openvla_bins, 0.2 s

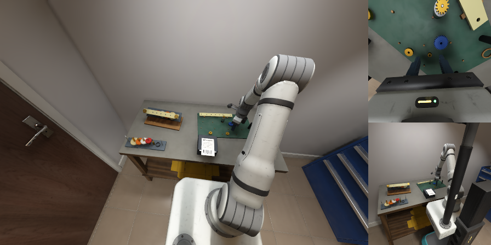R 358 30 871, 0 64 77, 63 -59 50, 48. Base. Head 8 51. Camera 746, 0 -63 -77

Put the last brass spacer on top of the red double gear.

128 132 133 130 129 129 58 128 128 128 128 128
